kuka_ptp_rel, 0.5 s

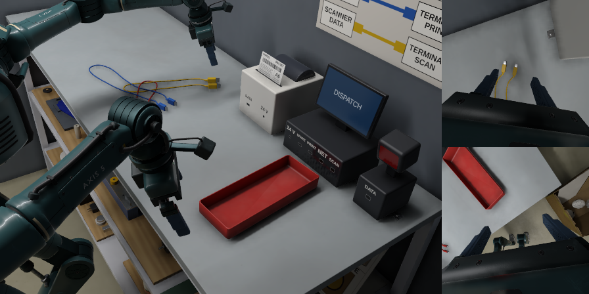R joints 121 65 -102 111 102 -83 48, 454 -272 191, 29 14 -95, -1 -99 -15, 110. L joints 101 46 -97 57 87 -80 5, 632 429 126, 29 11 -95, -8 -99 -14, 69. Torso joints 336. Base. Camera 409 -850 754, 16 78 -61, 98 -18 3

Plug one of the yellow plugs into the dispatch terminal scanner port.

R: PTP_REL {A1 -0.11, A2 0.02, A3 -0.06, A4 0.03, A5 -0.09, A6 0.12, A7 0.00}
L: PTP_REL {A1 -3.30, A2 -0.84, A3 -2.13, A4 -1.78, A5 0.95, A6 4.62, A7 -0.43}
L: GRIP(23.8)
SET_torso({t1 0.9})
